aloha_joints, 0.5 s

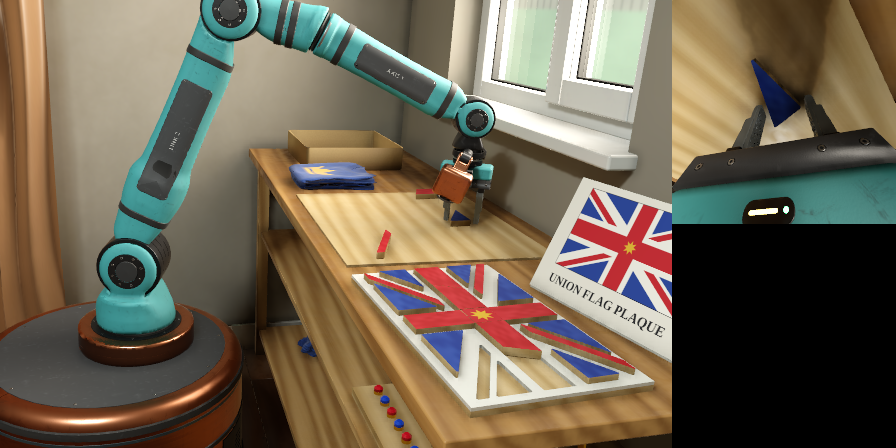R joints 36 17 98 0 65 107, 654 -432 775, 0 0 -100, 60 -80 0, 55. Camera -480 -1409 1202, 59 75 -30, 79 -61 5
[0.629, 0.294, 1.718, 0.002, 1.127, 1.871, 0.50]

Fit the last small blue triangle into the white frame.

[0.630, 0.296, 1.717, 0.003, 1.129, 1.869, 0.28]
